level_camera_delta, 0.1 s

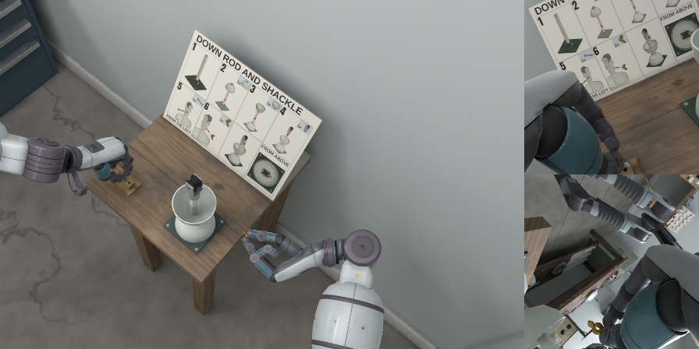R 96 1144 366, -83 2 56, -52 34 -78, 0, tips 22 48 153, 25 67 155, 9 56 78. L -235 1258 569, 20 98 -5, -61 8 -79, 0, tips 21 -46 153, 25 -70 154, 9 -55 79. Base. Camera 1368, 10 90 42, 99 -11 0

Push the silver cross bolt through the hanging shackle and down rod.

R499500500500500500501t501506498i501494498m500500500 L497456480478500472501t502483494i502514495m500500500 B500500500
